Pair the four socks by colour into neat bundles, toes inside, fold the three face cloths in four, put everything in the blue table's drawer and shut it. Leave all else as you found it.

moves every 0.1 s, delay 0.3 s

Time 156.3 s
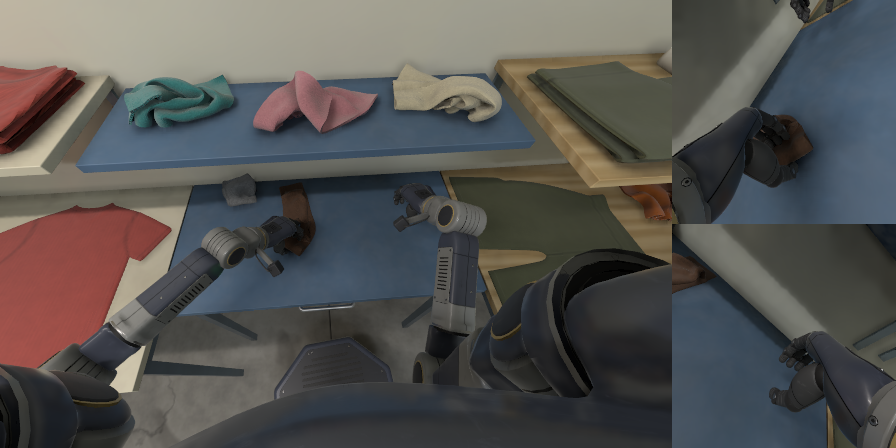C558 R548647351495598520477479595042t515518624i521575625m504575625r487576622l472577609e549633247 L469663333509599512441515420037t515480624i521427625m504428625r487427622l472425609e398614247 E490558

L502502501t500497501i500506500m500504501r500505500l500504500
L502502501t500496500i500506499m500504500r500505500l500505500
L501502501t500496500i500506500m500505500r500505500l500504500
L501502501t500494500i500506500m500505500r500505500l500504500
L501502501m500505500r500505500l500504500
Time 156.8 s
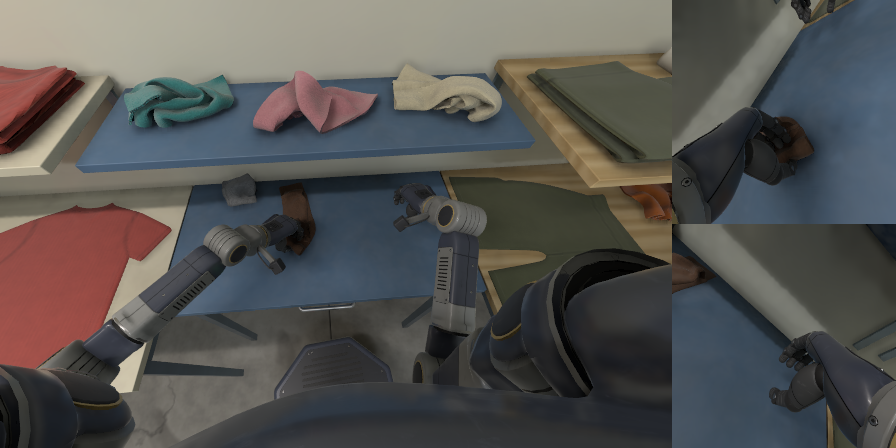C558 R548647351495598520477479595042t515518624i521575625m504575625r487576622l472577609e549633247 L470662334509599512441515420026t515475624i521435626m504435625r487436622l472435609e399615249 E490558

L501503501t500495500i500507500m500505500r500505500l500504500
L502503500t500494499i500507499m500505500r500505500l500504500
L502502500t500493499i500507499m500505500r500506500l500505500
L501503501i500507499m500505500r500506500l500505500
Lt500494500i500502500m500505500r500506500l500505500
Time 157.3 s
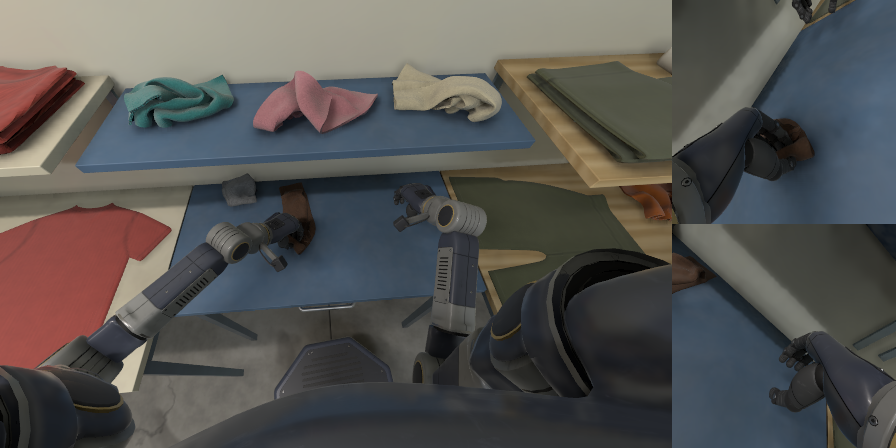C558 R548647351495598520477479595042t515518624i521575625m504575625r487576622l472577609e548633247 L471662335509599512441515420014t515470625i521441626m504442625r487443622l472441609e399615250 E490558

L500502499t500498500m500506500r500505499l501505500
Lm500506499l501504500
Lt500489497i499506498m500504498
Lt502473491i499514495m501507496
Lt504461482i498521491m501510494
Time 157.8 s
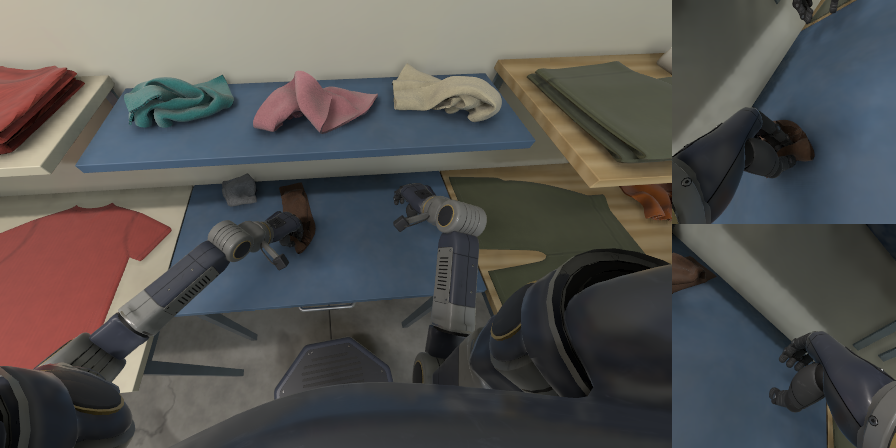C558 R548647351495598520477479595042t515518624i521575625m504575625r487576622l472577609e548633247 L471662336509599512441515420006t515468626i521446626m504447626r487451622l472448609e400615251 E490558

Lt505458478i498522489m501512493
L500502498i497523489
Lt505459478m503512493
Li498524489m504512494
Lt505459478
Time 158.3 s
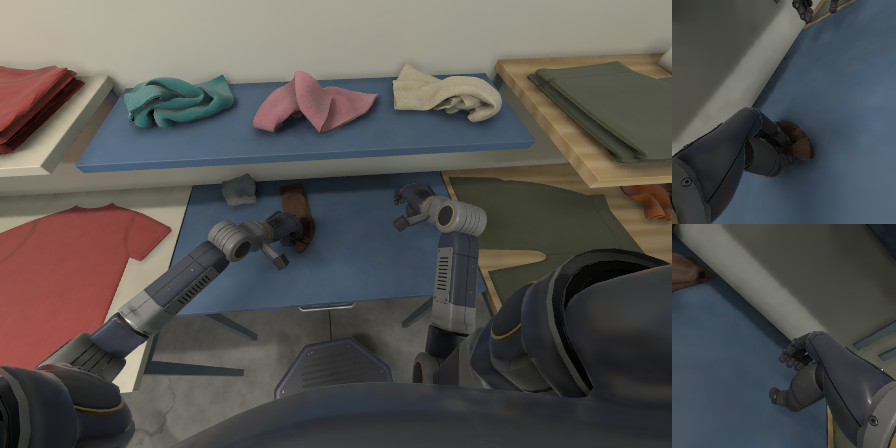C558 R548647351495598520477479595042t515518624i521575625m504575625r487576622l472577609e549633247 L471662336509599512441515420002t515465625i521448626m502448626r487452622l473451609e400615251 E490558

L500502499
hold
L500501499
L500499499499499501500
L501495499498498502500
L501491500498498502500
